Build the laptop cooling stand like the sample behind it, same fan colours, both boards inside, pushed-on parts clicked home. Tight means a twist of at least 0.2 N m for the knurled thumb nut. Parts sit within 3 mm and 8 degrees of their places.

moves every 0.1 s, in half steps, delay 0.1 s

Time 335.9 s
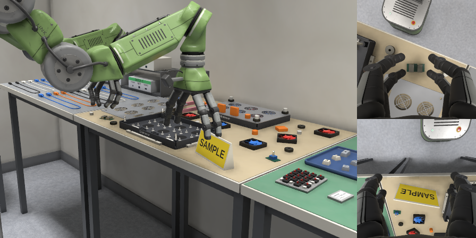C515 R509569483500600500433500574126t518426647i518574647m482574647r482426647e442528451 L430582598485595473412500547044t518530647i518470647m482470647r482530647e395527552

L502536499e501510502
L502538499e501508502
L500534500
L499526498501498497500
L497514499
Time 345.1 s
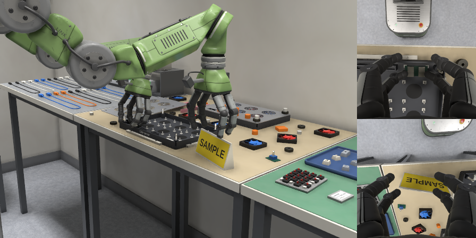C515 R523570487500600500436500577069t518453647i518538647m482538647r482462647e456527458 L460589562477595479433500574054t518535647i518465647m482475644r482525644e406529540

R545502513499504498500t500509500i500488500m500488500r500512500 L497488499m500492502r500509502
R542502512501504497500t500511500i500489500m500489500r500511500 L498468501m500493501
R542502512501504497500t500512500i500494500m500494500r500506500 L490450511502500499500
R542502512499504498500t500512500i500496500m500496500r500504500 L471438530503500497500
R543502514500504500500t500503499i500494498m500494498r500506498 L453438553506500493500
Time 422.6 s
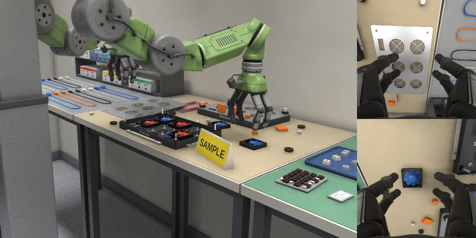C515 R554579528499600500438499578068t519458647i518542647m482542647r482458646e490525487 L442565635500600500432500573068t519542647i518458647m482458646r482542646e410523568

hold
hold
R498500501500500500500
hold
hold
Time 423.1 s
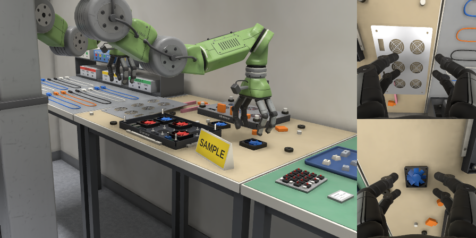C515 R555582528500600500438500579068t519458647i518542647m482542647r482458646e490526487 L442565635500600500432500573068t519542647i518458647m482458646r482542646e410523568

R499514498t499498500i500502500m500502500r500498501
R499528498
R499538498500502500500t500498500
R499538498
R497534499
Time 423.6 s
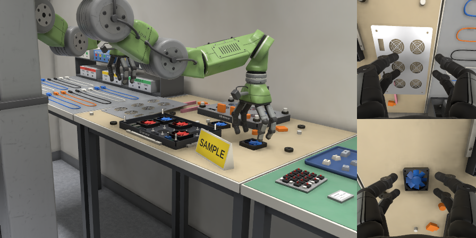C515 R556588528500600500439500579071t518456647i518543647m482544647r482456647e490528487 L442565635500600500432500573068t519542647i518458647m482458646r482542646e410523568

R497528499
R499514498
hold
R499498498
hold
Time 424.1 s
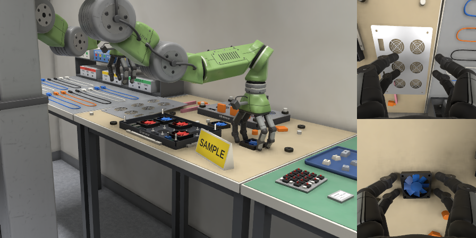C515 R556593527500600500439500579072t519456647i518543647m482544647r482456647e490529487 L442565635500600500432500573068t519542647i518458647m482458646r482542646e410523568

Rt500503500i500497500m500498500r500502500
Rt500508500i500492500m500492500r500508500
Rt500512500i500489500m500488500r500511500
Rt500505499i500492499m500492499r500508499
Rt500518496i500474494m500475494r500526494
Rt500532489i500455482m500456482r500544482
R499496498t500540483i500446472m500447473r500554472
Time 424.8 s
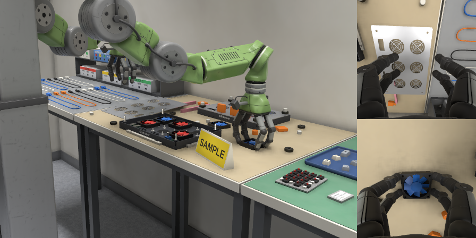C515 R556593527500600500439500579054t519465646i518535647m482535646r482465647e490529486 L442565635500600500432500573068t519542647i518458647m482458646r482542646e410523568

R499478498t500538485i500448474m500449475r500552475
R496456502t500535487i500450477m500451478r500548478
R480434513500498500500t500533488i500453479m500453480r500546480
R458426525500496500500t500531489i500455481m500455482r500544482
R431446541500496500500t500530490i500456482m500457483r500542483
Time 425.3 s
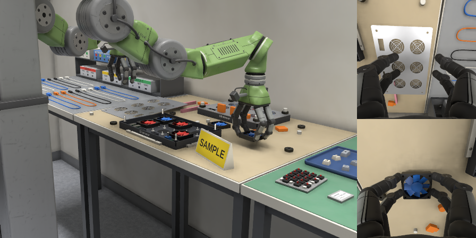C515 R553583529500600500438500579053t519466646i518535646m482535646r482466646e488526486 L442565635500600500432500573068t519542647i518458647m482458646r482542646e410523568

R408474555500496500500
R396492562501494502500t499529490i500457483m500458483r500541484e461502501
R396498562e466504502
R402502560501496502500e471502504
R408502555501496502500e476500506
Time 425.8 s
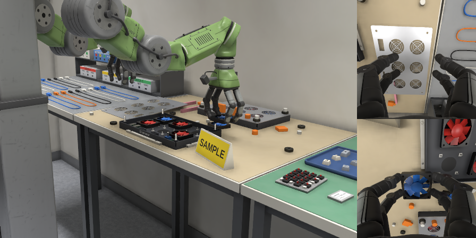C515 R529577544501600500435501576053t518466646i518535646m482535646r482466646e478525486 L442565635500600500432500573068t519542647i518458647m482458646r482542646e410523568

R425512543501496502500
R444524533
R469534518501498502500
R485534506
R496524500
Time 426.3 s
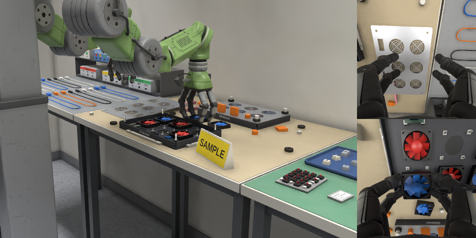C515 R514583553500600500433501574053t518466646i518535646m482535646r482466646e475527487 L442565635500600500432500573068t519542647i518458647m482458646r482542646e410523568

hold
hold
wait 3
R501498497
hold
hold
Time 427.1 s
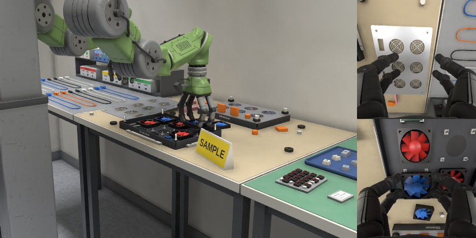C515 R514585553500600500433500574053t518466646i518535646m482535646r482466646e475528487 L442565635500600500432500573068t519542647i518458647m482458646r482542646e410523568

hold
R501510497i500456482m500457483
R501520497
R501520497
R499518498
R499514498
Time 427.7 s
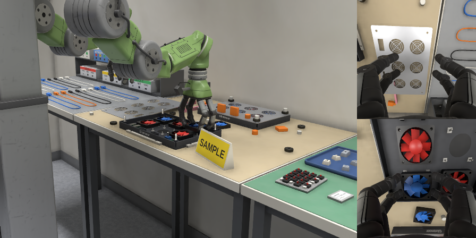C515 R515589553500600500433500574053t518466646i518535646m482535646r482466646e475529487 L442565635500600500432500573068t519542647i518458647m482458646r482542646e410523568

R499512498
R499508498
hold
hold
R499506498t501530490i499456482m499457483r499542484
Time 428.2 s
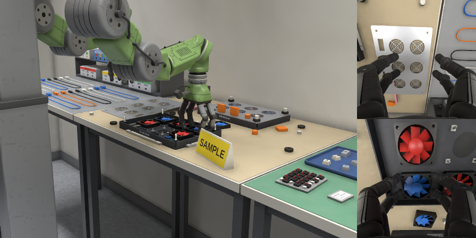C515 R515591553500600500433500574053t518466646i518535646m482535646r482466646e475529487 L442565635500600500432500573068t519542647i518458647m482458646r482542646e410523568

R499512498
R498518496
R498522496
R498528496
R498530496
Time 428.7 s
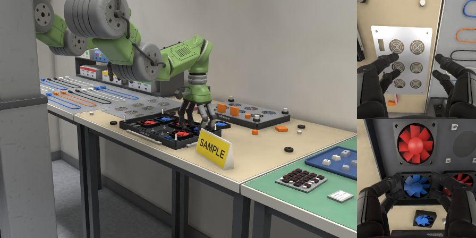C515 R515591553501600501433500574053t519466646i518535646m482535646r482465646e475530487 L442565634500600500432500573068t519542647i518458647m482458646r482542646e410523568

R498530496
Rt499531490i500455482m500456482r500544482
R499522494t499532489i500455481m500455481r500545481
R499512494
R498504494
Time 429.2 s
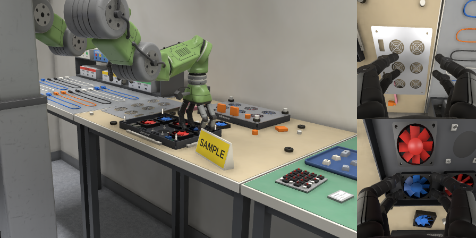C515 R515591553500600501433500574053t518466646i518535646m482535646r482466646e475530487 L442565635500600500432500573068t519542647i518458647m482458646r482542646e410523568

R498498494
R498498496
hold
hold
R498498496
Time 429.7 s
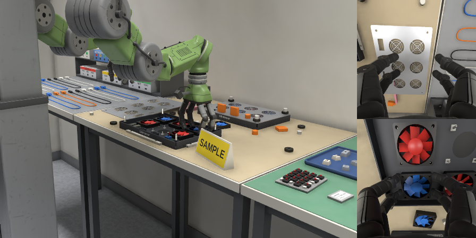C515 R515591553500600500433500574053t518466646i518535646m482534646r482465646e475529487 L442565635500600500432500573068t519542647i518458647m482458646r482542646e410523568

Rt500525493i500464488m500464488r500536488
Rt500509499i500487498m500487498r500513498
Rt500499500i500500501m500500501r500500501
Rt500499500i500501500m500501500r500499500
Rt500498500i500501500m500501500r500499500
Ri500501499m500501499r500498499
Rt500495500i500504500m500504500r500495500
Ri500505500m500505500r500495500
Ri500504500
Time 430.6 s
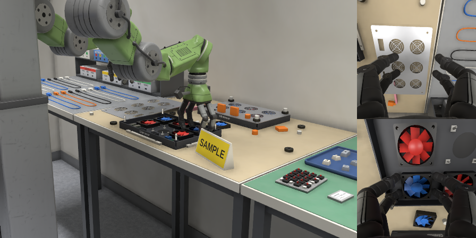C515 R514591553500600500433500574063t518460646i518540646m482539646r482460646e475529487 L442565635500600500432500573068t519542647i518458647m482458646r482542646e410523568

Rm500502500
R501494497
R501476497
R503456503500502500500
R518440523500508500500
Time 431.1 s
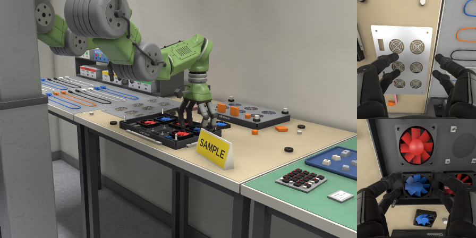C515 R515588553500600500433500574068t518458646i518542646m482542646r482458646e475528487 L442565635500600500432500573068t519542647i518458647m482458646r482542646e410523568

R538436547500516500500
R560456572500520500500
R570484587500518500500
R569498584500516500500
R559502570500516500500
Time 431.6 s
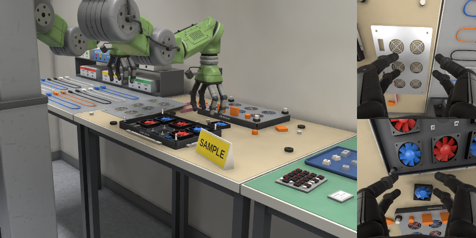C515 R528578570500600500444500583068t518458646i518542646m482542646r482458646e488519507 L442565635500600500432500573068t519542647i518458647m482458646r482542646e410523568

R539514544501512497500
R518526521
R503522503502502499500
hold
hold
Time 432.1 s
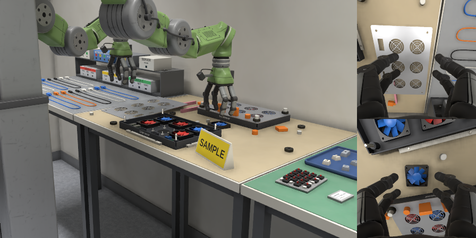C515 R535582578500600499450501587068t518458646i518543646m482542646r482458646e493516514 L442565635500600500432500573068t519542647i518458647m482458646r482542646e410523568

hold
hold
R499500498
R499508498
R500520500
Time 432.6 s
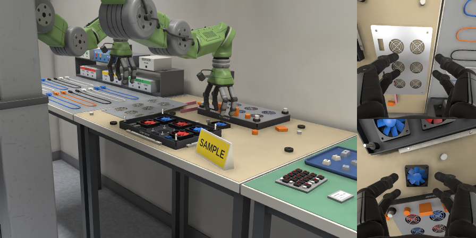C515 R535582578500600500450500587068t518458646i518543646m482542646r482458646e493517514 L442565635500600500432500573068t519542647i518458647m482458646r482542646e410523568

R500532500
R501538502
R502538499
R501530497
R498520496
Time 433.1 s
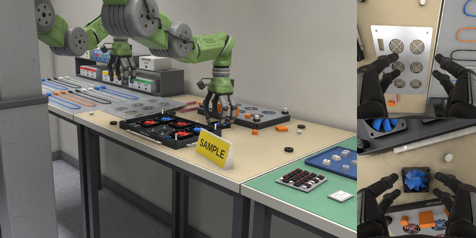C515 R535591579500600499450500587068t518458646i518543646m482542646r482458646e494519515 L442565635500600500432500573068t519542647i518458647m482458646r482542646e410523568

R498508496
hold
R499498498
hold
Rt500505500i500494500m500495500r500505500
Ri500490500
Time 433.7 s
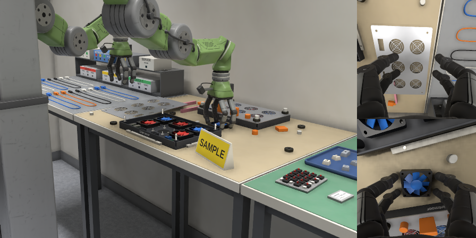C515 R535593579500600500450500587068t518458646i518542646m482542646r482458646e494519515 L442565635500600500432500573068t519542647i518458647m482458646r482542646e410523568

Rt500505500i500495500m500495500r500505500
Rt500505500i500495500m500495500r500505500
Rt500500501i500501500m500495500r500505500
Ri500499500m500499500r500501500
Rt500515497i500477495m500478495r500522495
Rt500531490i500457484m500458484r500542484
Rt500541483i500446472m500446472r500555472
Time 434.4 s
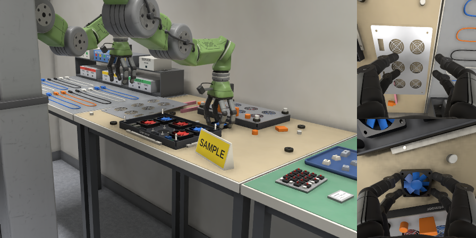C515 R535593579500600500450500587055t518464646i518535646m482535646r482464646e494519515 L442565635500600500432500573068t519542647i518458647m482458646r482542646e410523568

Rt500539484i500447473m500447473r500553473
R499486498t500536486i500449476m500449476r500551476
R499466498t500534487i500451477m500451478r500548478
R486444493502498499500t500533488i500453479m500453480r500546480
R463426481500494500500t500532489i500454480m500454481r500545481
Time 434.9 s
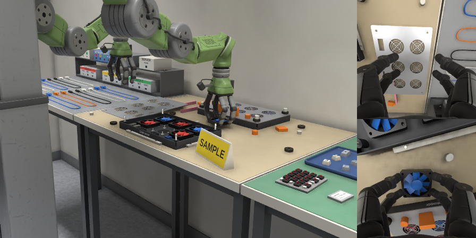C515 R534587579500600500450500586053t518466646i518535646m482535646r482466646e493518513 L442565635500600500432500573068t519542647i518458647m482458646r482542646e410523568

R436434469500490500500t500531489i500454481m500455481e459510461
R409462456500488500500
R390488447498486501500t500531490i500455481r500544482
R385498445498486501500
R386500447498488501500
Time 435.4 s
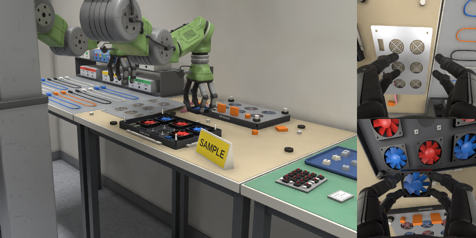C515 R511577568501600501441500581053t518466646i518535646m482535646r482466646e478523498 L442565635500600500432500573068t519542647i518458647m482458646r482542646e410523568

R388502448499488503500
R401508453499488503500
R421518462499490503500
R448528475499494503500
R474538485499496503500
